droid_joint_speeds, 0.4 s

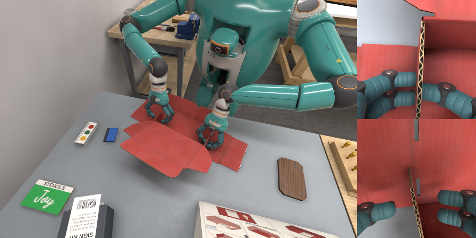R joints 69 46 -67 102 61 -74 -23, 491 -102 36, 25 12 -96, -7 99 11, 45, tips 0 -31 129, 12 31 130, -12 30 131. L joints 76 50 -87 113 -137 72 4, 468 132 10, 44 2 -90, 4 -100 0, 0, tips 0 9 127, 12 -6 131, -12 -6 130. Torso joints 479. Base. Camera 830 215 607, -54 -34 -78, -56 83 2

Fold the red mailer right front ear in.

[0.14, 0.09, 0.04, 0.12, 0.17, -0.11, 0.01, 0.65, 0.000, 0.000, 0.000, 0.000, 0.000, 0.000, 0.000, 0.000, 0.000, 0.00, 0.00, 0.00, 0.00, 0.00, 0.00, 0.00, 1.00, 0.000, 0.000, 0.000, 0.000, 0.000, 0.000, 0.000, 0.000, 0.000, 0.001, 0.000, 0.000, 0.000]
